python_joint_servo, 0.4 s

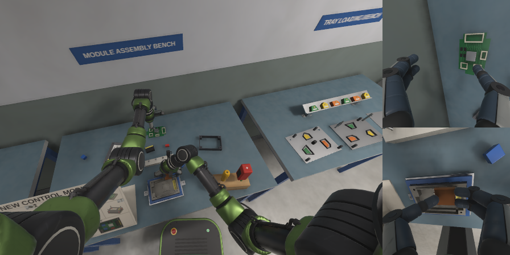R joints -36 2 97 45 -79 112, 377 114 63, -4 16 -99, 22 -96 -16, 26, tips 0 -21 128, 12 22 130, -12 22 130. L joints 0 37 58 0 -106 0, 725 221 111, 48 0 -88, -88 0 -48, 105, tips 0 62 146, 12 -60 147, -12 -60 147. Torso joints 739. Base. Camera 107 -1 884, 58 -1 -82, -2 -100 0
right.servo_j([-0.626, 0.029, 1.697, 0.793, -1.374, 1.957])
right.gripper.move(0.026)
right.move_thumb(0.000, -0.021, 0.128)
right.move_index(0.012, 0.022, 0.130)
right.move_middle(-0.012, 0.022, 0.130)
left.servo_j([-0.001, 0.639, 1.015, 0.000, -1.851, 0.001])
left.gripper.move(0.105)
left.move_thumb(0.000, 0.062, 0.146)
left.move_index(0.012, -0.060, 0.147)
left.move_middle(-0.012, -0.060, 0.147)
torso.move(0.739)
base.move(0.000, 0.000, 0.000)

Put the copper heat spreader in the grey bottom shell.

right.servo_j([-0.724, -0.043, 1.696, 0.793, -1.269, 1.955])
right.gripper.move(0.011)
right.move_thumb(0.000, -0.016, 0.126)
right.move_index(0.012, 0.018, 0.129)
right.move_middle(-0.012, 0.018, 0.129)
left.servo_j([-0.001, 0.641, 1.010, 0.000, -1.849, 0.001])
left.move_thumb(0.000, 0.062, 0.145)
left.move_index(0.012, -0.061, 0.146)
left.move_middle(-0.012, -0.061, 0.146)
